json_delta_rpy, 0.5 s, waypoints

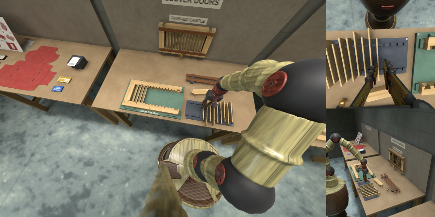R 446 -48 93, 0 3 -100, 0 100 3, 16. Base. Head 11 66. Camera 33 202 847, 40 8 -91, 19 -98 0

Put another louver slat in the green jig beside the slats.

{"arm": {"position": {"x": 0.6, "y": -9.5, "z": -23.9}, "rotation": {"roll": -1.1, "pitch": 0.1, "yaw": 0.0}}, "base": {"forward": -0.3, "left": 0.1, "turn_left": 0.0}}
